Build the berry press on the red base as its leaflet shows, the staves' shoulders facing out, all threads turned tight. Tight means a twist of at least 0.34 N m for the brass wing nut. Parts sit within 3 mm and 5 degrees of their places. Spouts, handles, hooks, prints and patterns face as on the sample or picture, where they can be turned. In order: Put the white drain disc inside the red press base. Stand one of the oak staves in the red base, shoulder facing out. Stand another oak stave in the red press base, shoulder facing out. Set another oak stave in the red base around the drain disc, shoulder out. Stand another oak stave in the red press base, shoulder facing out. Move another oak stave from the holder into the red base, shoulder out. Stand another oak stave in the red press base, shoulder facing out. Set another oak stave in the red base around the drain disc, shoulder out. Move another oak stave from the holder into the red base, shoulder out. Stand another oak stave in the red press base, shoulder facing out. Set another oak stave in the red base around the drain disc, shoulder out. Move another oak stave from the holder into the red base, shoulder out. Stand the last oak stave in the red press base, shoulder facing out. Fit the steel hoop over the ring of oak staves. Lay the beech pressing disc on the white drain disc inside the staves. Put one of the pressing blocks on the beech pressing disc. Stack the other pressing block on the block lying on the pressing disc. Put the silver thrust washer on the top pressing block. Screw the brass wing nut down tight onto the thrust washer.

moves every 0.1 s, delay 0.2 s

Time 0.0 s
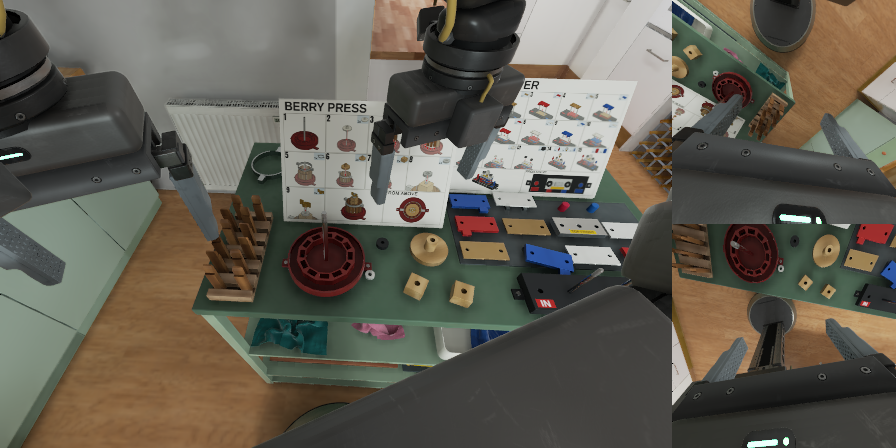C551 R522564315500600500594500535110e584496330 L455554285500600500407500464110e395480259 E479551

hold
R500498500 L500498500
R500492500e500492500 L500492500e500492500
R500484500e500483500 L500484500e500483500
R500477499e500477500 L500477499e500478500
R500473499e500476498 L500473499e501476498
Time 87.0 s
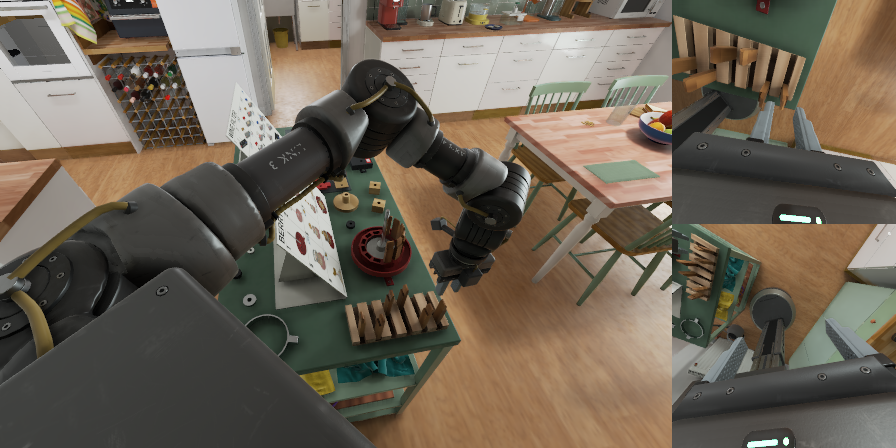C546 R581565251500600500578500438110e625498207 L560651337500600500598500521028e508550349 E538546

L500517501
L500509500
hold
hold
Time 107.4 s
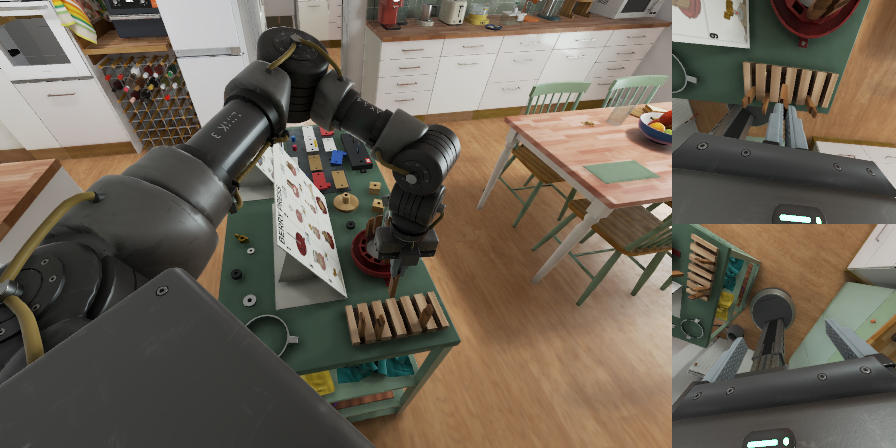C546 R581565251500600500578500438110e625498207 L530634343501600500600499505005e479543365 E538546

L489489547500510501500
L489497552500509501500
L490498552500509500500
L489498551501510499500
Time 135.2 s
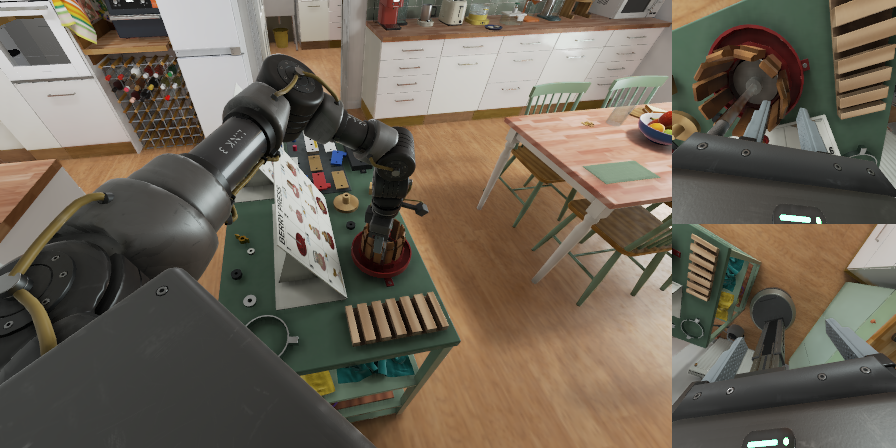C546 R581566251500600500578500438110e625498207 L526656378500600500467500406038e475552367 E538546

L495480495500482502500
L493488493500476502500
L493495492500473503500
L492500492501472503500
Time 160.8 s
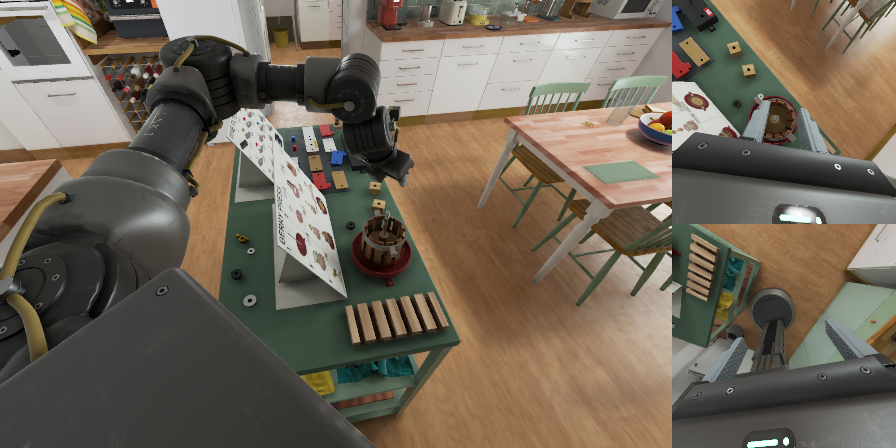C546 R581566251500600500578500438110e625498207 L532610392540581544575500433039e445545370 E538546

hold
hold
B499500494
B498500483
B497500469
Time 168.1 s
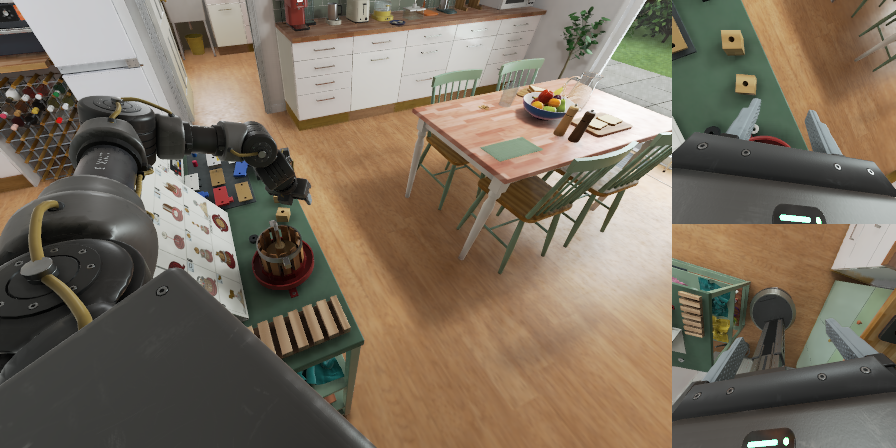C546 R581566252500600500578500438110e625498207 L465652419512586549598499478063e407563361 E538546

L472532516500494500500
L484528512
L494522508501499500500
L500512504
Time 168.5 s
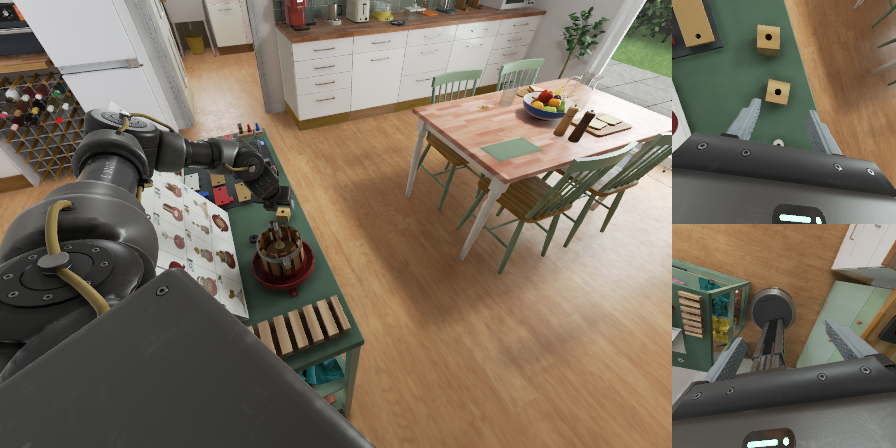C546 R581566252500600500578500438110e625498207 L450666426506587549599500489063e406569359 E538546

hold
hold
hold
hold
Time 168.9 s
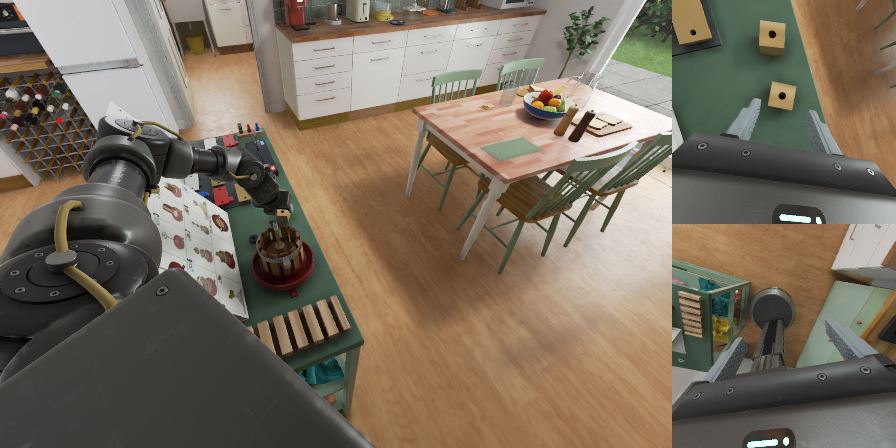C546 R581566251500600500578500438110e625498206 L450670428506586550599500489063e408572360 E538546

hold
L500508505500499500500
L500516510
L500521512499499500500
L500521513
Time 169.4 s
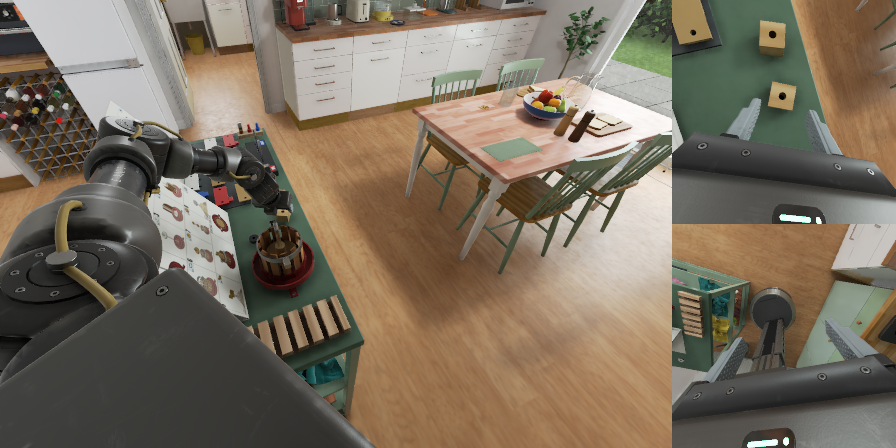C546 R581566252500600500578500438110e625498207 L450671429505586550599500490063e409573360 E538546

L500518512500499501500
L499514509
L500507505501499500500
L500502501
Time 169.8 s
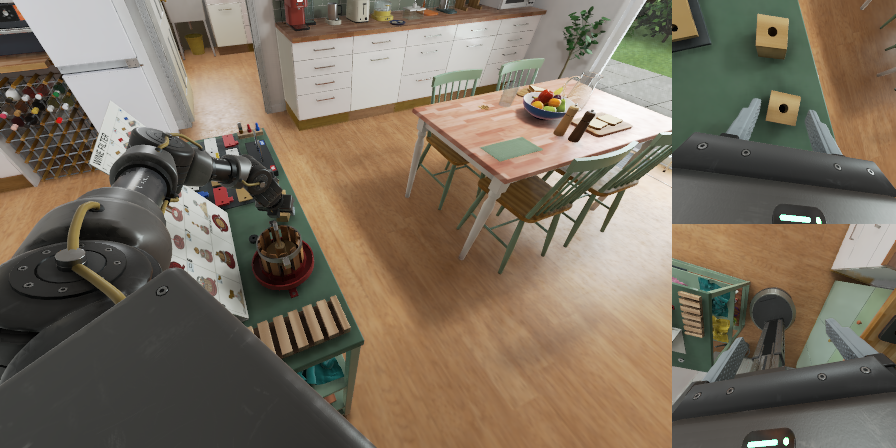C546 R581566251500600500578500438110e625498206 L450680434504587549600500491063e416579362 E538546

hold
hold
L500500500500500500460
L500500500500500500460
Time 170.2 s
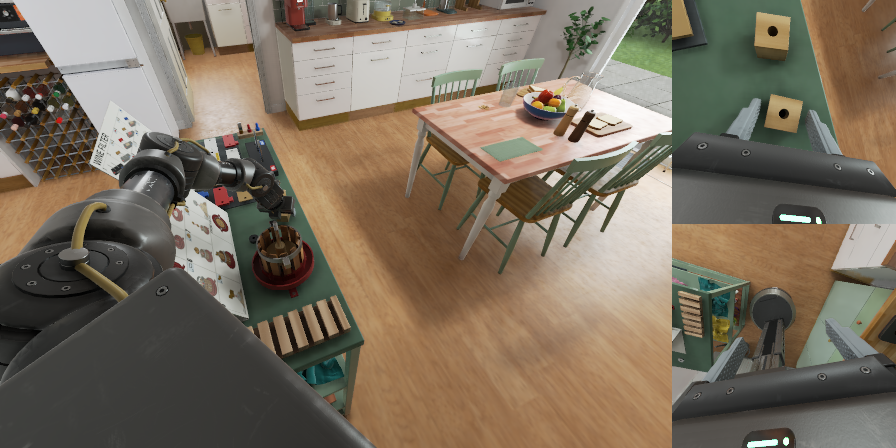C546 R581566252500600500578500438110e625498207 L450682435504587550600500492063e418581362 E538546

L500500500500500500460
L500500500500500500460
L500500500500500500490
L500500500500500500490
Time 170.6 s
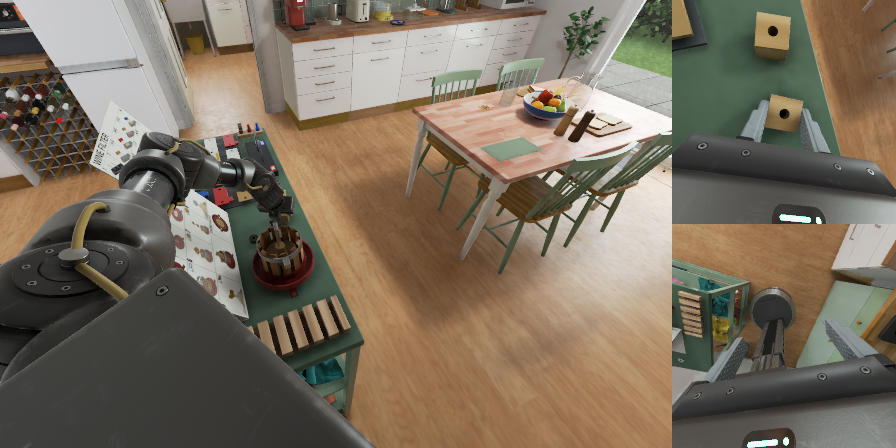C546 R581566251500600500578500438110e625498206 L450682435504587550600500492040e418581362 E538546

L500498500500500500490
L500489499e497489502
L500477499e491482502
L500466494499498500500
L501460488499496500500
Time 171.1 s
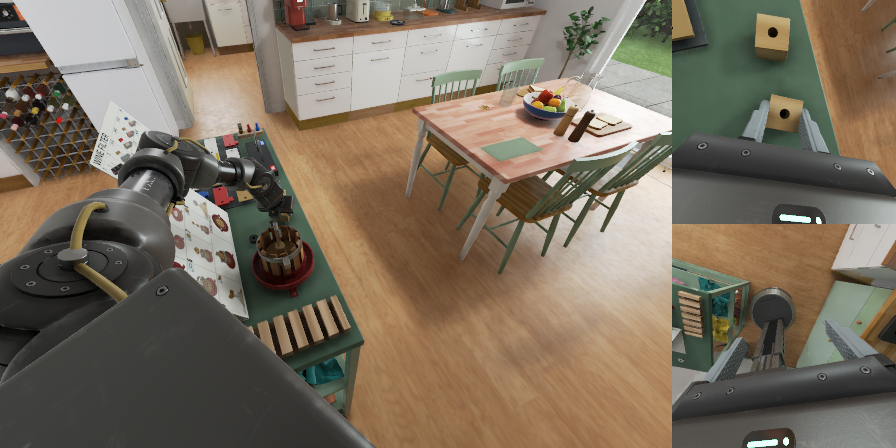C546 R581566251500600500578500438110e625498206 L450680435504587550600500492040e418579362 E538546

L502457479499493500500
L503458471499491500500
L503459466499490500500
L503458464499489500500
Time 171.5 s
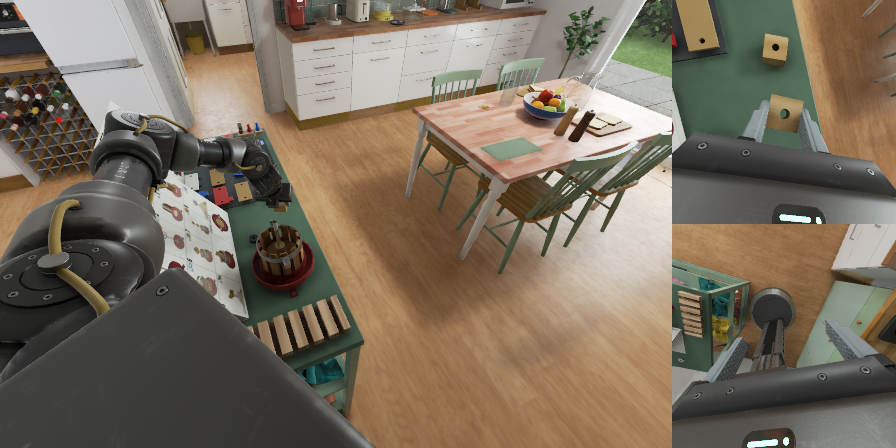C546 R581565252500600500578500438110e625498206 L450664430501587549600500498040e410569361 E538546

L503458463499488501500
L503459463499488501500
L504459463500488501500e506479505
L504460464500488500500e511472507
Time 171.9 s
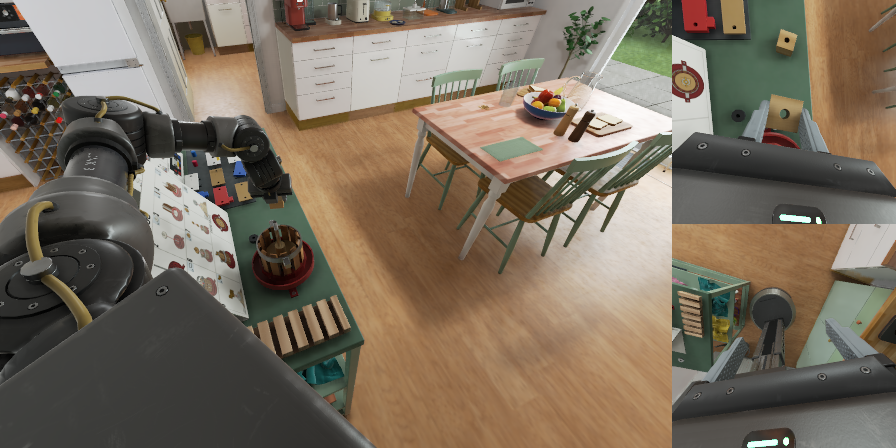C546 R581565252500600500578500438110e625498207 L451647415494587548599500513040e403562359 E538546

L504464469500489501500e517462507
L503470472500490501500e522454507
L502482476500492501500e521460505
L501497479500494501500e521477505
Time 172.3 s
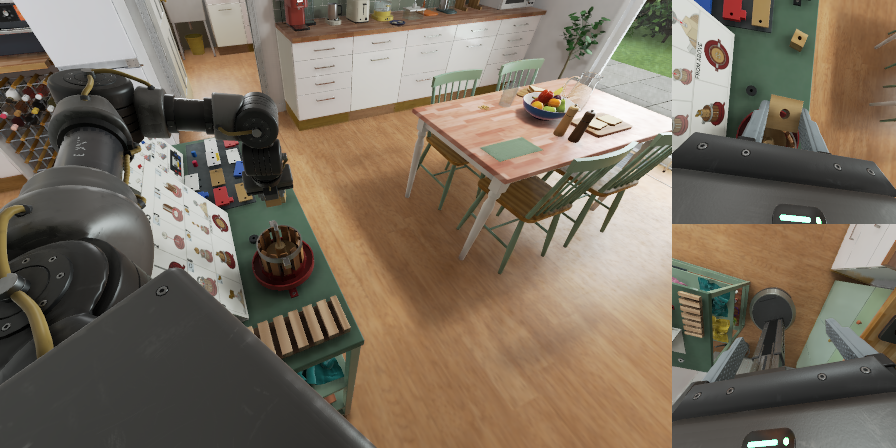C546 R581566252500600500578500438110e625498207 L453631401486587547596500529040e407551361 E538546

L502506486500496501500e516487505
L502509494e512494504
L501507498e506499502
Le502499501
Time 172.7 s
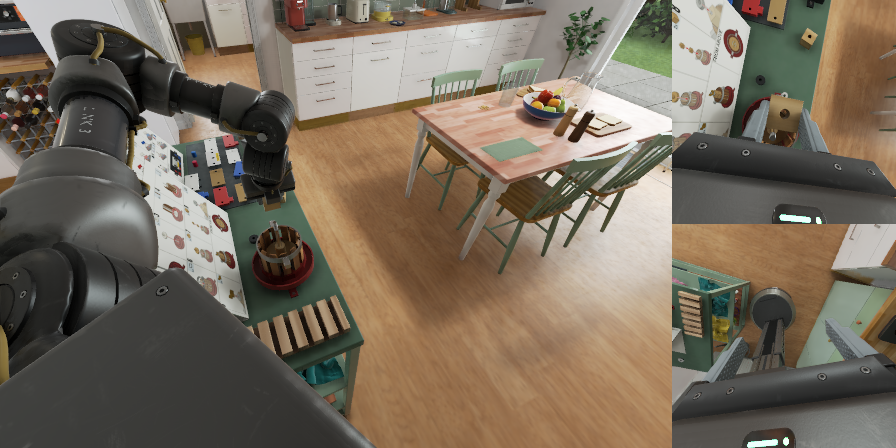C546 R581566252500600500578500438110e625498207 L453627392481586547593500537040e414539363 E538546

hold
hold
hold
hold
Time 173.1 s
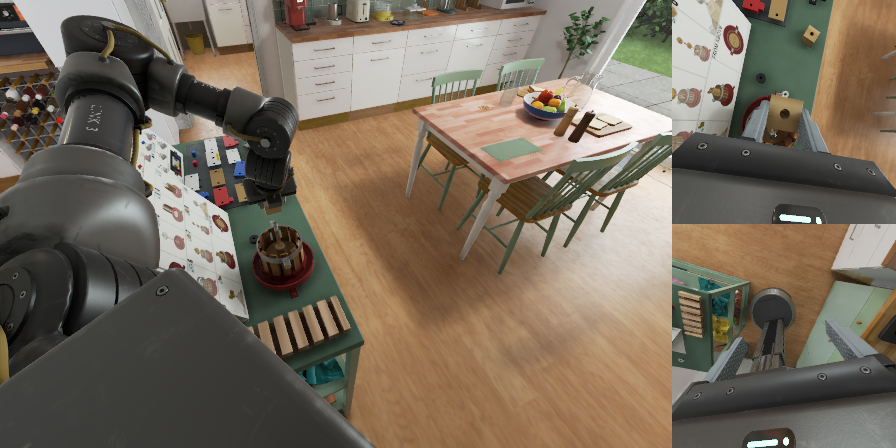C546 R581566251500600500578500438110e625498207 L454629391481587546593500538040e416539363 E538546

hold
hold
L500500500
hold
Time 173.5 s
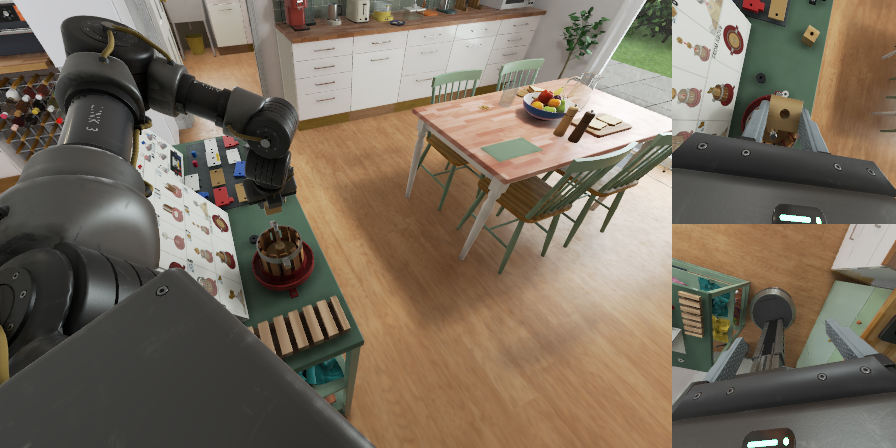C546 R581566251500600500578500438110e625498207 L454629391481587546593500538040e416539363 E538546

hold
L502500492
L504500485
L505500481e514493503
L505501480e518488503
L504502484e516491503
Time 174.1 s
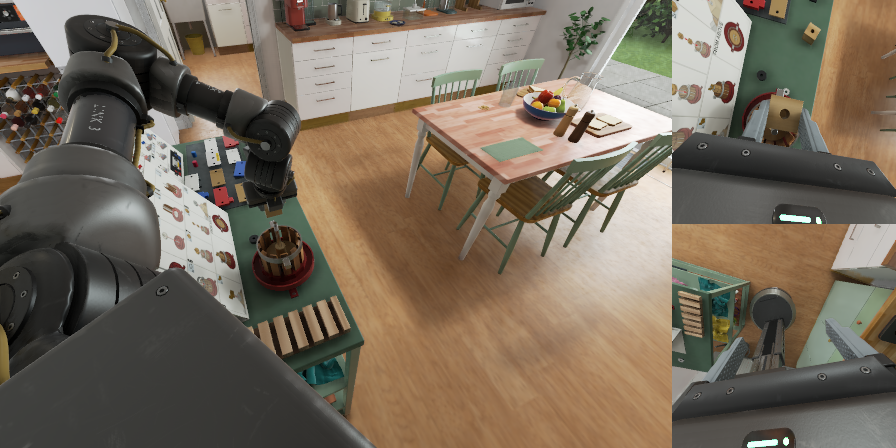C546 R581566251500600500578500438110e626498207 L455630388481587546593500538040e418539364 E538546

L503504490
L501506496
L500508499
L500508500
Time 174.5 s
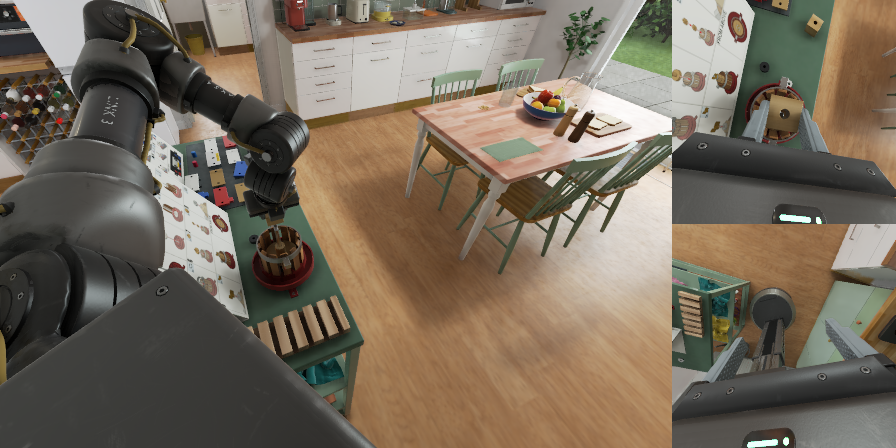C546 R581566252500600500578500438110e625498207 L456630382481586547593500538040e424536366 E538546

L500507500
hold
hold
hold
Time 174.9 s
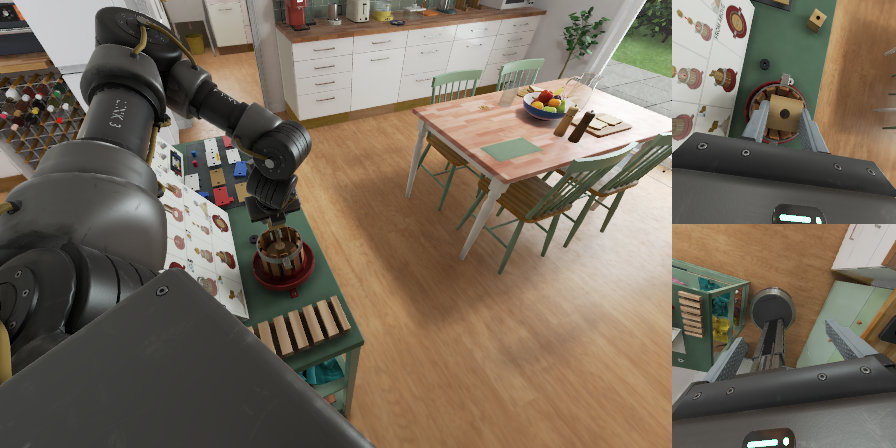C546 R581566251500600500578500438110e626498207 L456634382481587546593500538040e425538366 E538546

hold
L499510500
L499521500
L500529500
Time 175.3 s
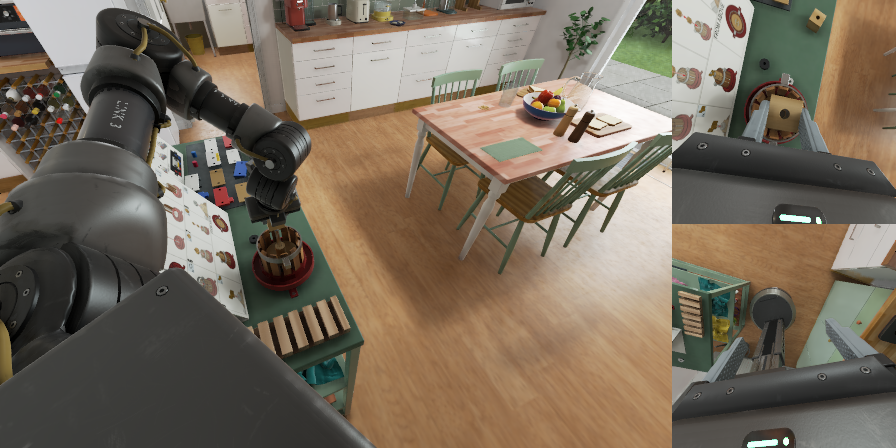C546 R581566252500600500578500438110e625498207 L456634382481587546593500538040e425538366 E538546

L500533500
L500542500
L500501505500500500500
hold
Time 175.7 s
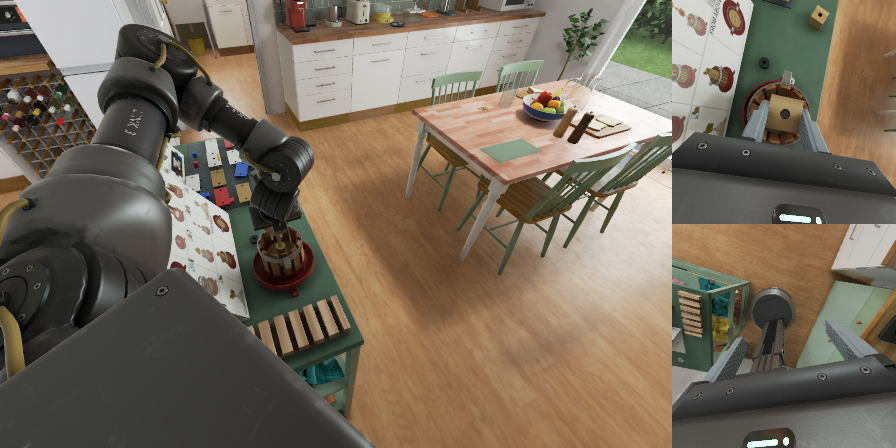C546 R581566252500600501578500438110e625498208 L456640383480585548593500537040e428543369 E538546

R500499499
hold
hold
L499500503
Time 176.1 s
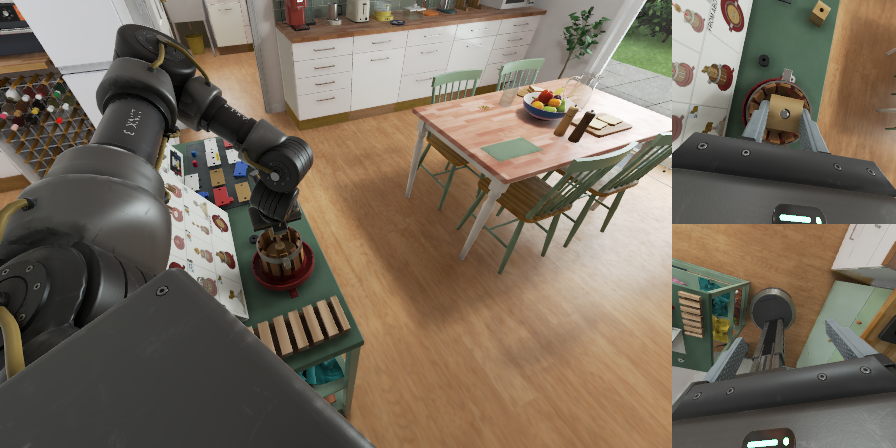C546 R581566252500600500578500438110e625498207 L456641382480586547593501537040e427543368 E538546

L499500502
L499501502501499500500
L499503502
L499505502
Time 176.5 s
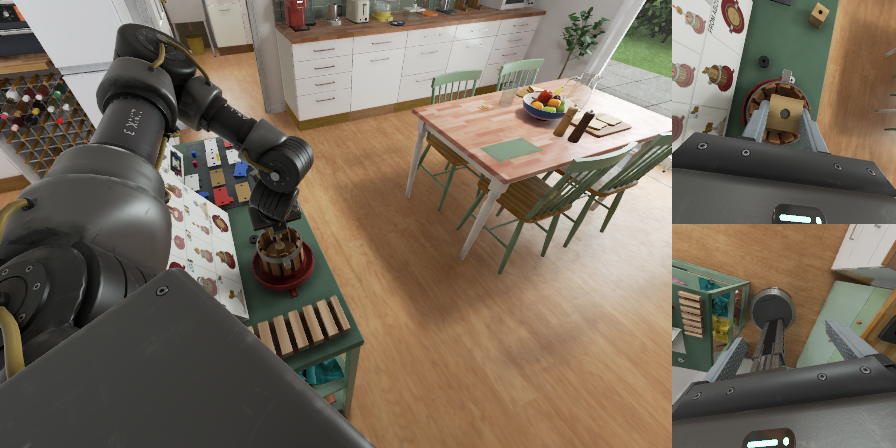C546 R581566252500600500578500438110e625498207 L456640382480586548593501537040e427542368 E538546

L499507502
L499508502
L499507502
L499504502
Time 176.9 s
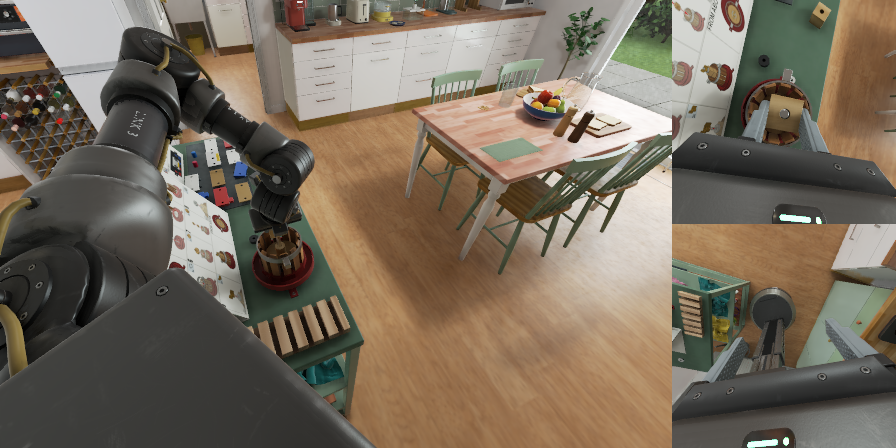C546 R581566252500600500578500438110e625498207 L456642382480586548592500538040e428544368 E538546

hold
hold
L499507502
L499514502
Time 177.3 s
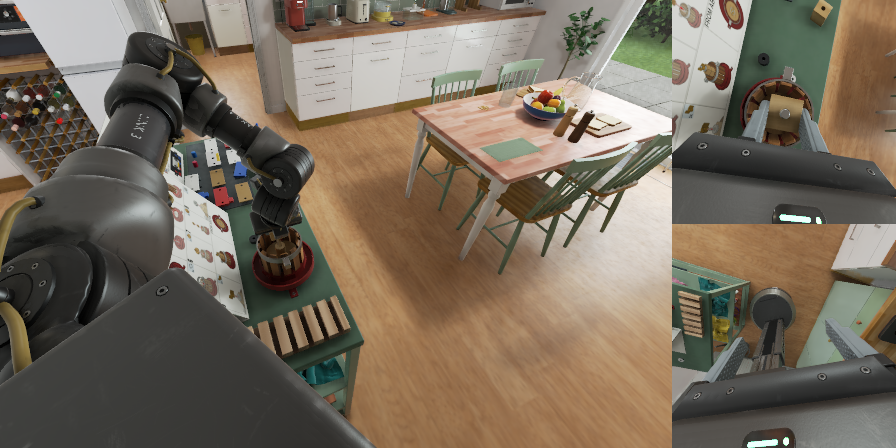C546 R581566252500600500578500438110e625498207 L456644382480586548592500538040e429545368 E538546

L499518503
L499518503
L499516503
L499515503
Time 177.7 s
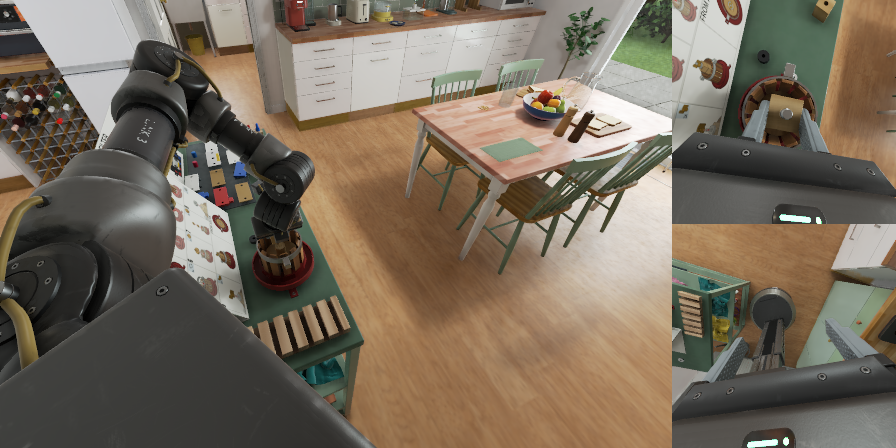C546 R581566252500600500578500438110e625498207 L456649382480586548592500538040e430549369 E538546

L499513503e498514500
L499510503e497513500
L499506503
hold
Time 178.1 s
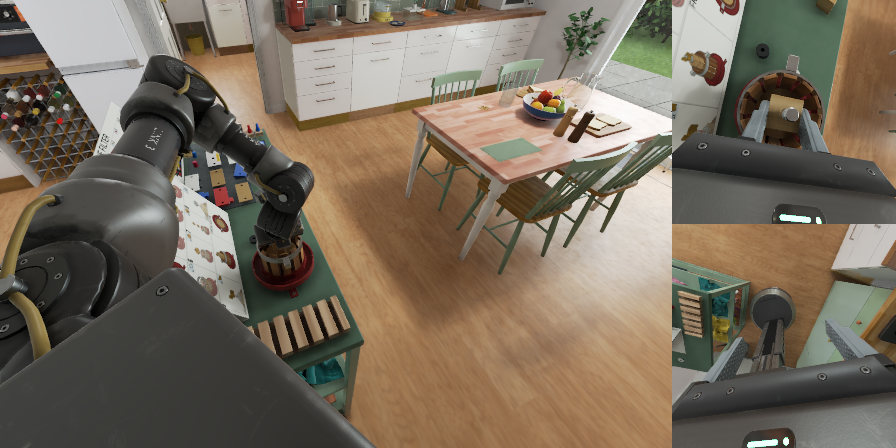C546 R581566252500600500578500438110e625498207 L456655382480586548592500538040e430554369 E538546

hold
hold
L499500503501500501524
hold
hold
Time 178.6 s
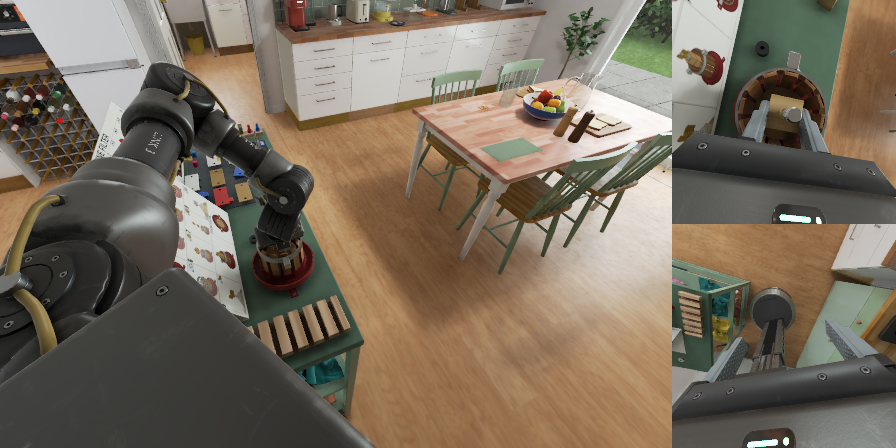C546 R581566252500600500578500438110e625498207 L456656382480586547592500538040e430555369 E538546

hold
hold
hold
L500495499
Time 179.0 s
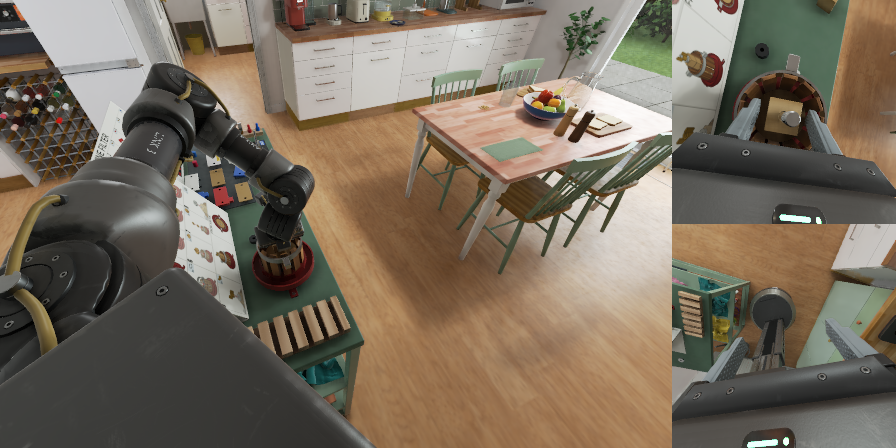C546 R581566252500600500578500438110e625498206 L456656383480585548592501538064e430555369 E538546

L500486499
L500476500
L500466500
L500459500
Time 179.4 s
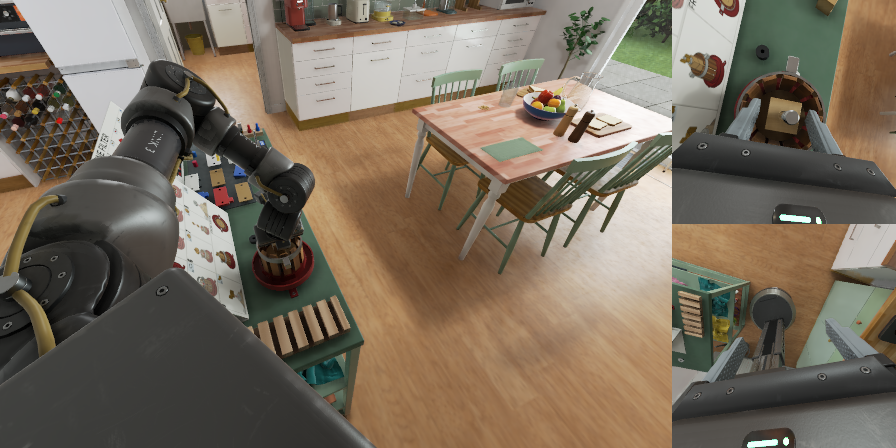C546 R581566252500600500578500438110e625498207 L456654382480585548592501538064e430554369 E538546

L500456499500500500500e494465495
L502457504e496462494
L506459514500501500500e498463492
L511466526501502501500e499469493
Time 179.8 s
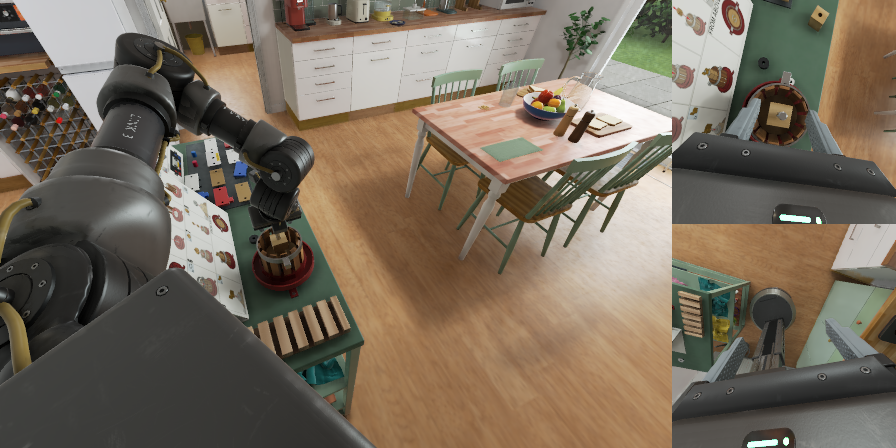C546 R581566252500600500578500438110e625498207 L456638382480585548593500538064e426543367 E538546

L515472537502503501500e501479495
L513478545503505500500
L504480548506509500500
L491483548509512501500
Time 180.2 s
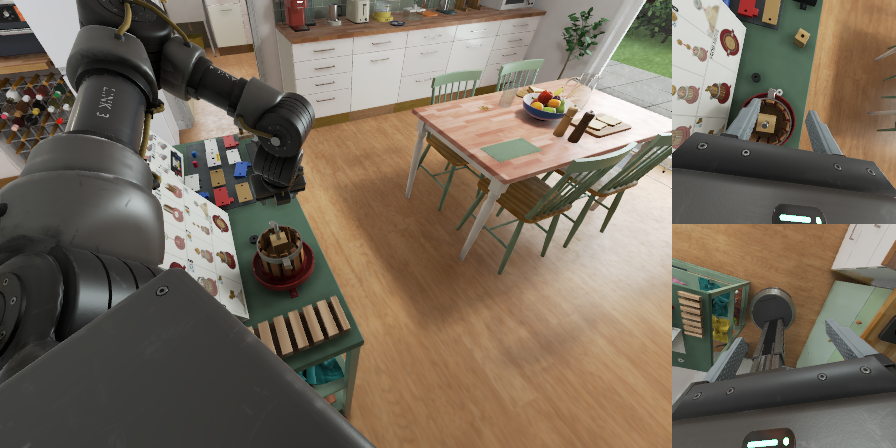C546 R581566252500600500578500438110e625498207 L460623392481585550594500535064e425530365 E538546

L478487545511515502500e450523487
L473498543511515502500e442539483
L472513540510513502500e450545483
L476527536508509502500e466541487
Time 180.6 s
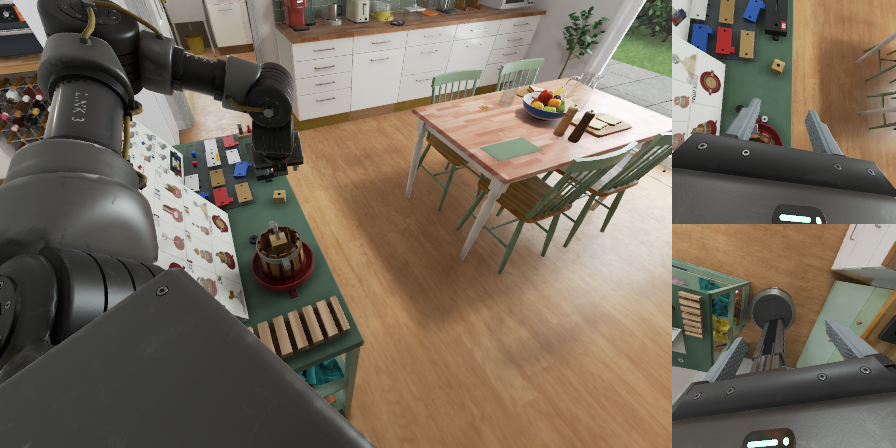C546 R581566252500600500578500438110e625498207 L458616412489578561598499519064e412534361 E538546

L482536532506505501500e482531493
L488542528504503501500e495526498
L493545523
L493548521
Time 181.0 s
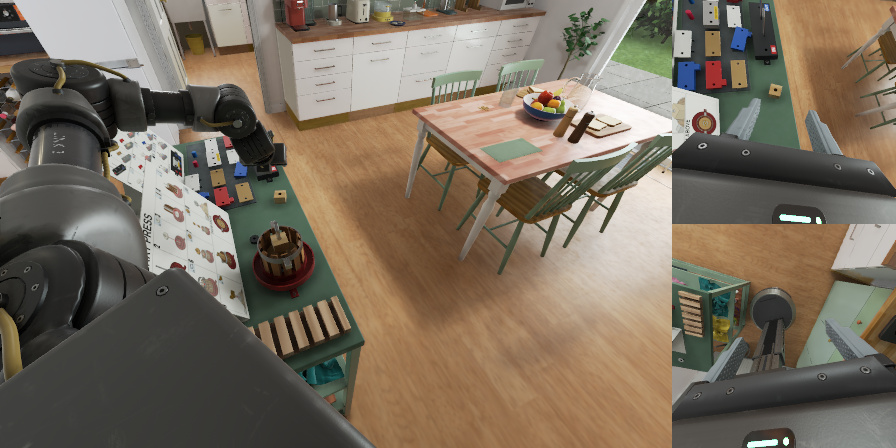C546 R581566252500600500578500438110e626498207 L449625428496572570600500506064e399550356 E538546

L493549520
L493549520e519524509
L494549521e523528509
L495547519
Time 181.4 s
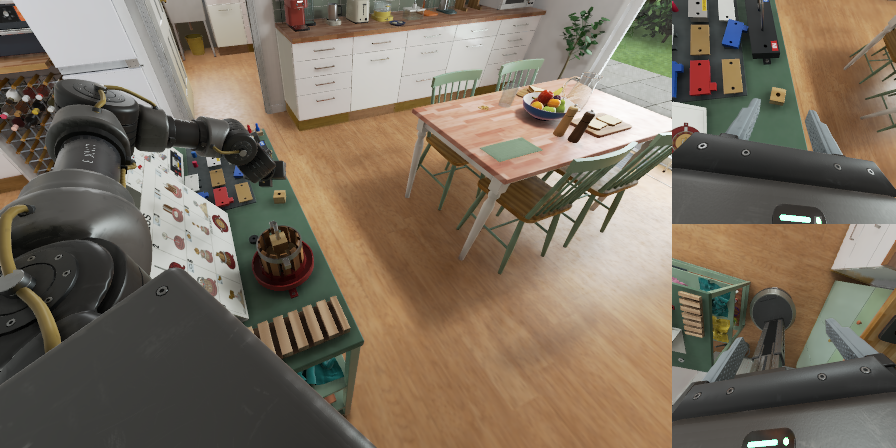C546 R581566252500600500578500438110e625498207 L445644438496570571600501504064e404558360 E538546

L496543517
L497536514
L498527510
L499517506
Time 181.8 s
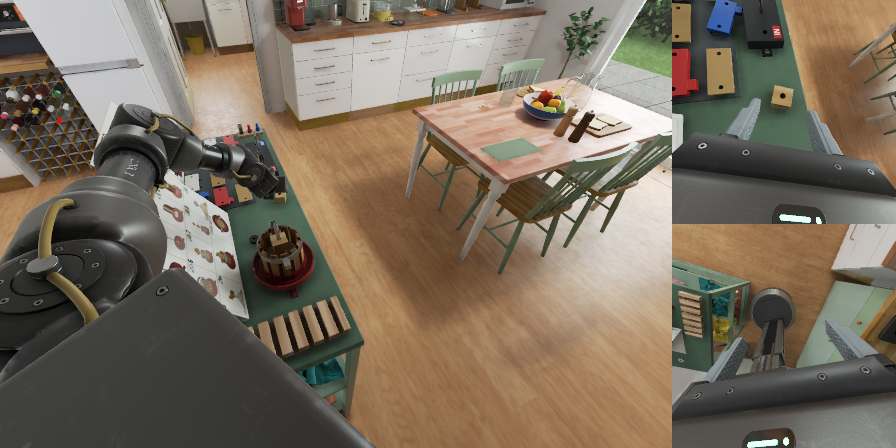C546 R581566252500600500578500438110e626498207 L444662446497570571600501504064e415570363 E538546

L500508502
hold
L500500499
hold
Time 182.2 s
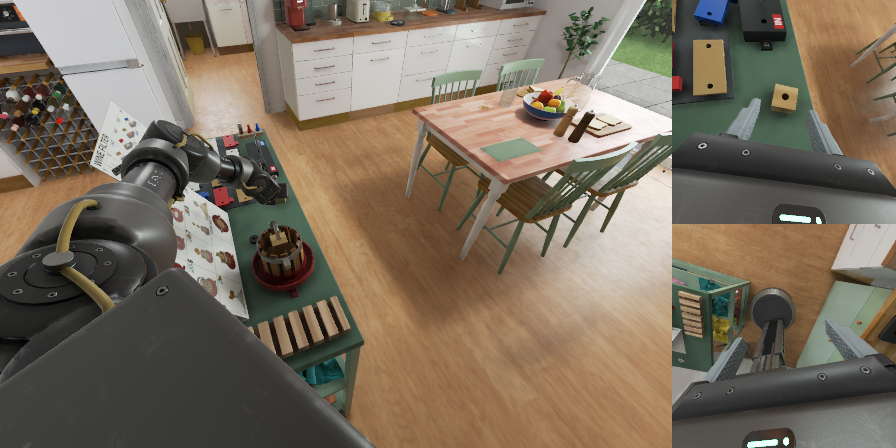C546 R581566252500600500578500438110e625498207 L443672450497570571600501504064e421577364 E538546

hold
hold
L499500500
hold
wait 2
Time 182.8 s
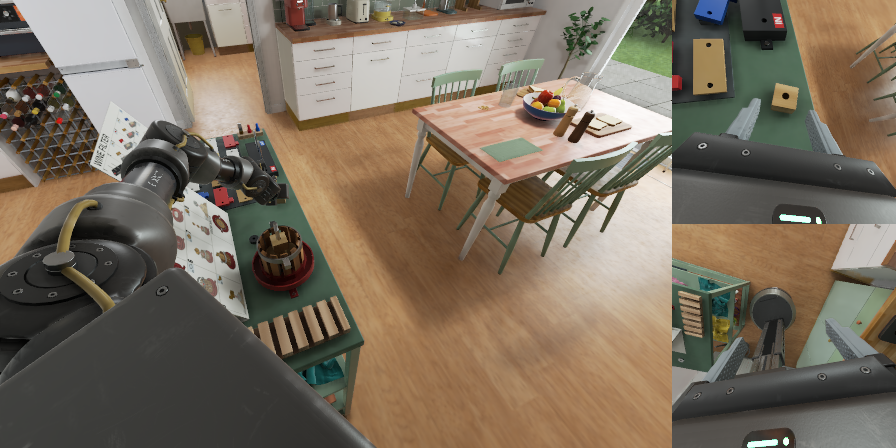C546 R581566252500600500578500438110e625498207 L443672450497570571600500504064e420577364 E538546

L500507506
L500514514
L501519518
L500519519
L500516516500500499500
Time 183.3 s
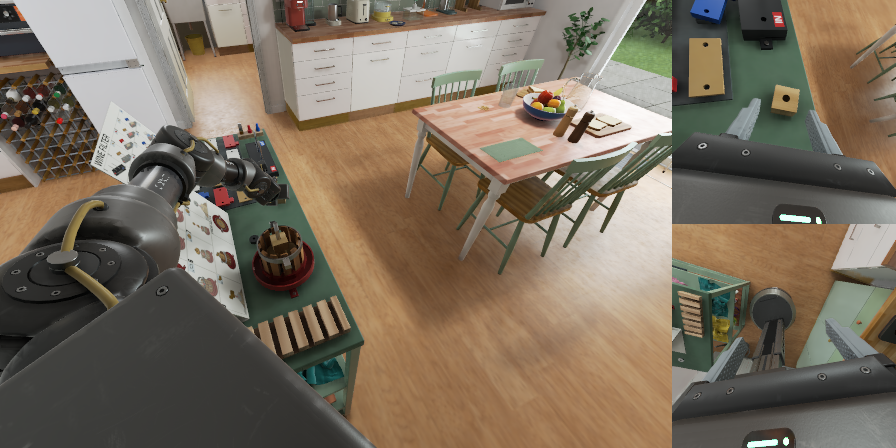C546 R581566252500600500578500438110e626498207 L443675453497570571600500504064e424580364 E538546

L500512511
L500506505
hold
hold
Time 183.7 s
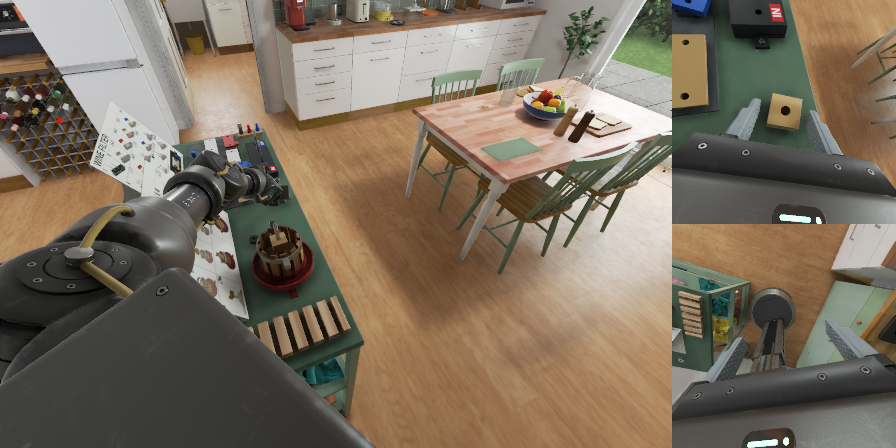C546 R581566252500600500578500438110e625498207 L442682459497571571600499504064e436592362 E538546

hold
L500500501500500500460
L500500500500500500460
L500500500500500500460
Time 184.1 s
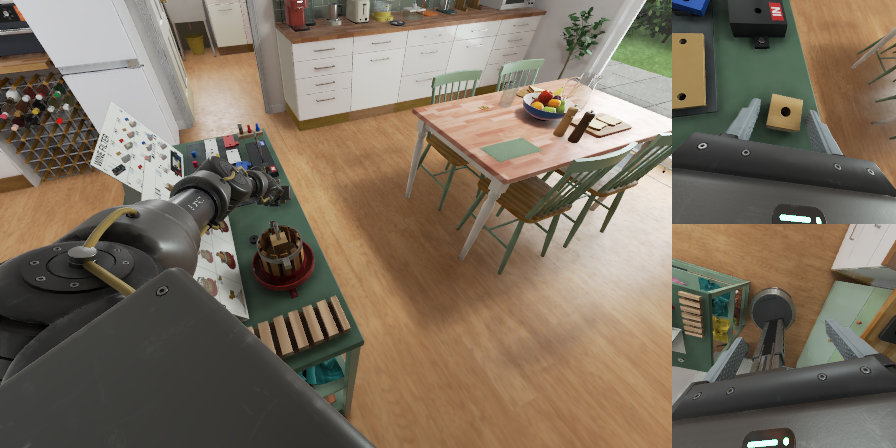C546 R581566252500600500578500438110e626498207 L443682460497570571600499504064e437594362 E538546

L499499500500500500460
L500499499500500500460
hold
L500498500
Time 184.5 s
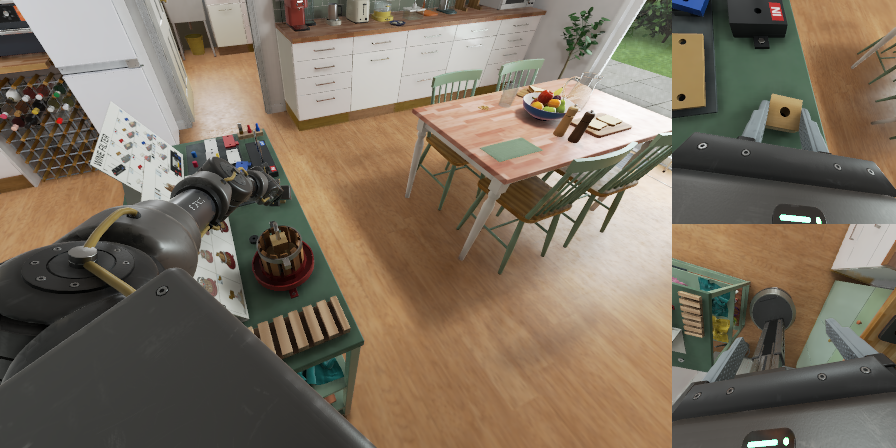C546 R581566252500600500578500438110e625498207 L443682460497570571600499504040e438594362 E538546

L500489500
L502478499499500501500
L506469494498503501500
L514466487496507502500
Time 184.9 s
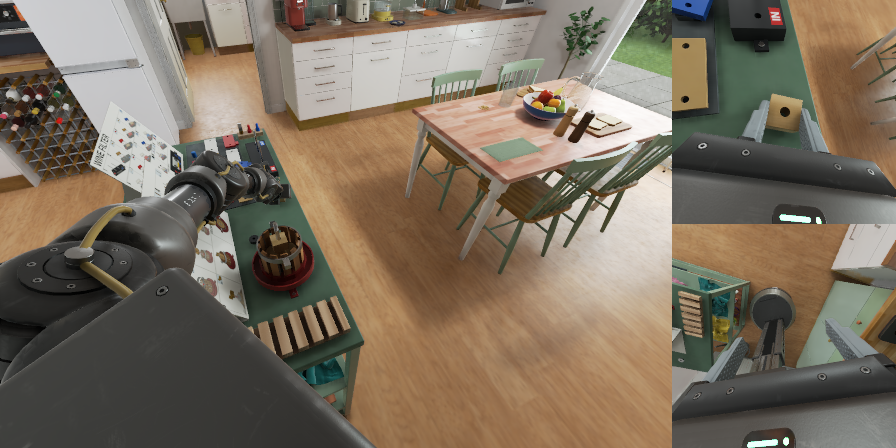C546 R581566252500600500578500438110e625498207 L443679460497570571600500504040e435591362 E538546

L524469478494511503500
L534474470491516504500
L540478466491519504500
L542480465491520503500
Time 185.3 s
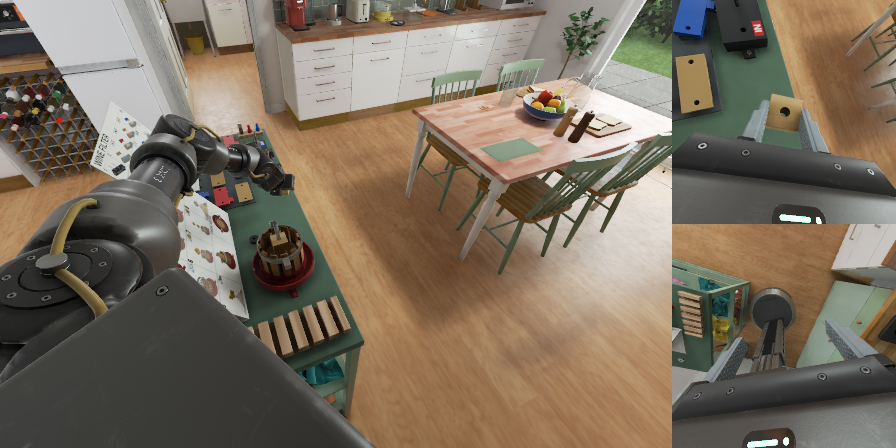C546 R581566252500600500578500438110e626498207 L449667455501574568600503495040e425575366 E538546

L541481465492520502500
L541480465492520502500
L541480465493521501500
L542479464494522501500
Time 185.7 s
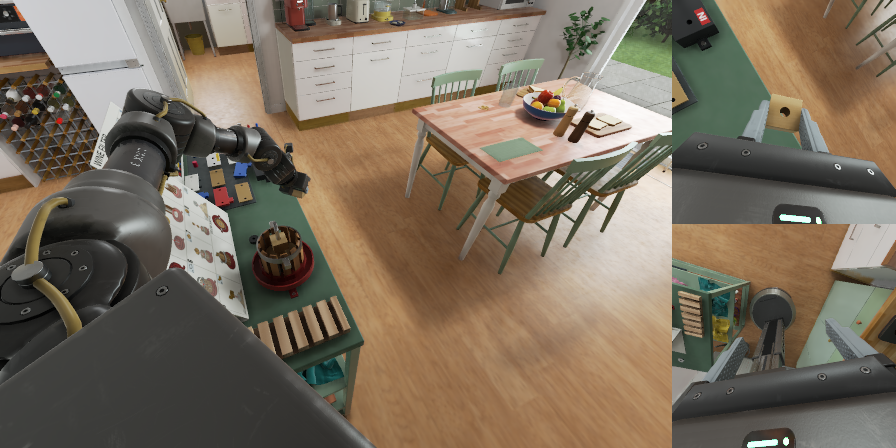C546 R581566252500600500578500438110e625498207 L467657439517582554593505464040e419564366 E538546

L541479464495521500500
L541479464496521499500
L541479464497522498500
L541479465497522497500e507488502
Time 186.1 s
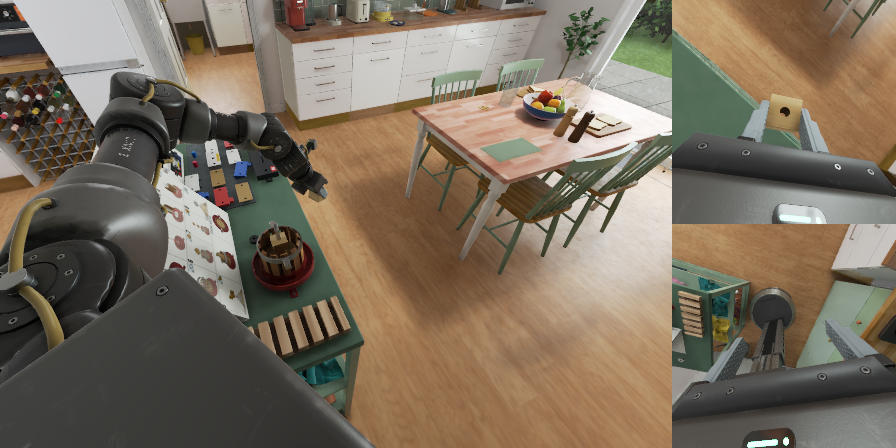C546 R581566252500600500578500438110e625498207 L485648424531586541578502437040e419557366 E538546

L541479465498521497500
L541478465499521496500
L541478464499521495500
L541478464500521494500
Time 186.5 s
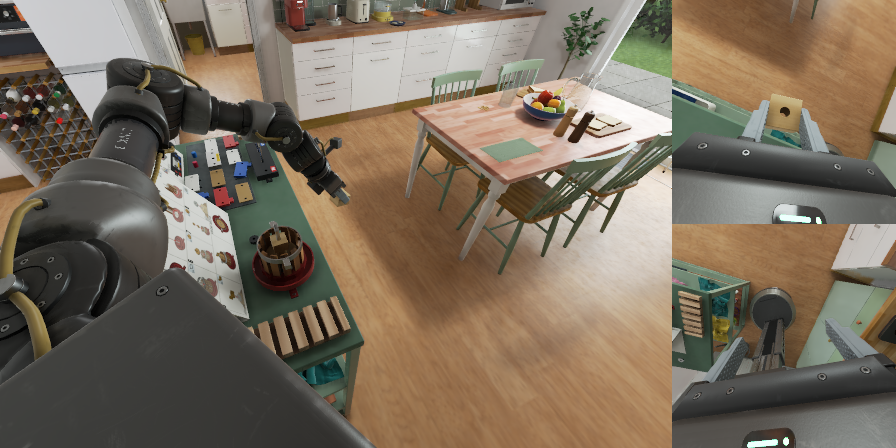C546 R581566252500600500578500438110e626498207 L502639409544586527554498416040e421552366 E538546

L541477465501521493500e510491502
L540477465502520493500
L540477465503520492500
L539477466503519492500
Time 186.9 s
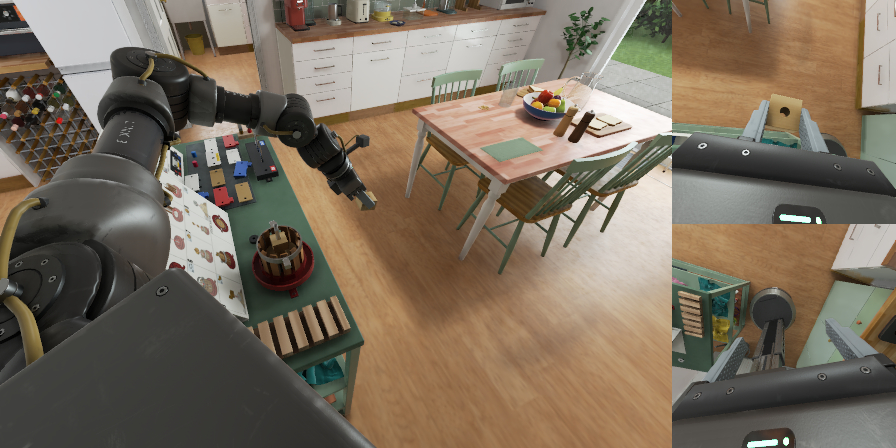C546 R581566252500600500578500438110e625497207 L520629394558581512526495404040e424548367 E538546

L533481470502516492500
L527484476502513493500
L520489482502509495500
L513492488502506496500
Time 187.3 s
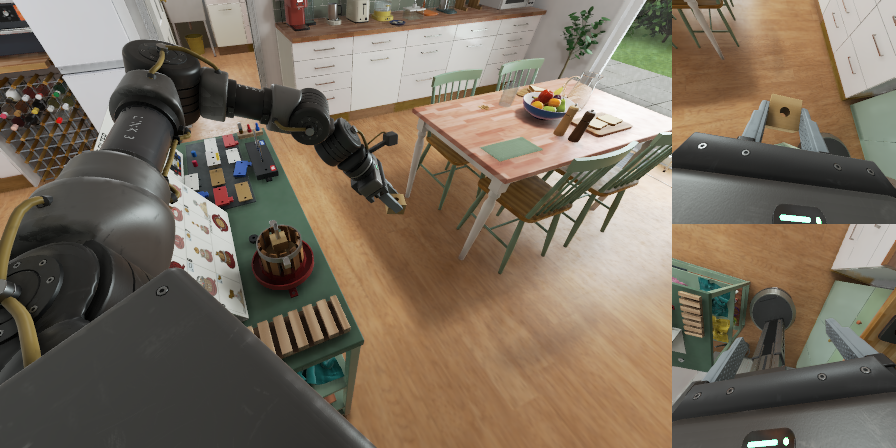C546 R581565252500600500578500438110e625498207 L535620381568574499500498400040e429547368 E538546

L506495494
L502498498500501499500
hold
hold
